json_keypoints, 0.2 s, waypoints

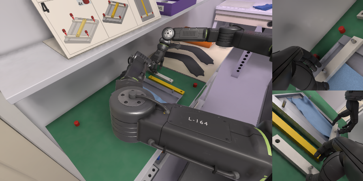R 595 -158 41, -1 0 -100, 4 100 0, 39, tips 12 13 104, 18 64 105, 3 65 105, -11 65 102, -23 66 91. L 629 46 55, -1 0 -100, -99 15 1, 35, tips 13 -16 105, 18 -63 106, 3 -62 105, -10 -62 102, -24 -61 92. Base. Camera 234 429 522, 50 -53 -69, -76 -65 -6
{"right": {"points": [595.4, -157.8, 161.5, 593.3, -187.1, 41.5, 595.8, -128.7, 41.4], "thumb": [12.4, 13.4, 104.3], "index": [18.0, 64.4, 105.4], "middle": [3.2, 64.6, 105.3], "ring": [-10.5, 64.7, 102.0], "little": [-23.1, 66.5, 91.4]}, "left": {"points": [629.8, 45.8, 174.9, 601.8, 49.9, 55.1, 655.7, 41.5, 54.6], "thumb": [12.5, -15.5, 105.1], "index": [18.0, -63.0, 105.7], "middle": [2.8, -62.5, 105.5], "ring": [-10.0, -62.0, 102.2], "little": [-23.6, -60.6, 92.0]}, "base": [0.0, 0.0, 0.000]}

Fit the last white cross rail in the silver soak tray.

{"right": {"points": [595.4, -157.1, 161.4, 593.5, -186.7, 41.5, 596.1, -128.2, 41.3], "thumb": [12.3, 13.7, 104.3], "index": [18.0, 64.0, 105.5], "middle": [3.2, 64.4, 105.3], "ring": [-10.6, 65.1, 101.9], "little": [-23.3, 66.4, 91.5]}, "left": {"points": [611.8, 75.5, 199.2, 583.9, 87.0, 79.5, 637.5, 64.5, 79.0], "thumb": [12.6, -13.5, 105.1], "index": [18.0, -64.6, 105.6], "middle": [2.9, -64.0, 105.4], "ring": [-10.0, -65.3, 102.2], "little": [-23.6, -67.1, 91.9]}, "base": [0.2, 0.0, -0.001]}
